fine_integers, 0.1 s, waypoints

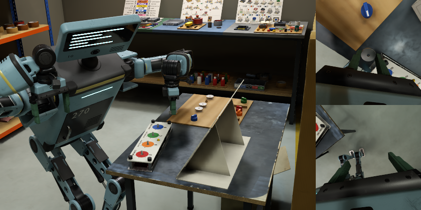R 337 -317 264, 0 -1 -100, 0 -100 1, 109. L 359 295 81, 0 1 -100, 75 -67 0, 41. Base. Camera 1451 -956 776, -64 67 -37, 74 68 -4
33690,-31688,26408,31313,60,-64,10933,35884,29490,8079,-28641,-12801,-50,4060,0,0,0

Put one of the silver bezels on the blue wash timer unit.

33689,-31653,26433,31324,59,-65,10933,37426,17587,8301,-28631,-12949,-62,3128,29,-46,0
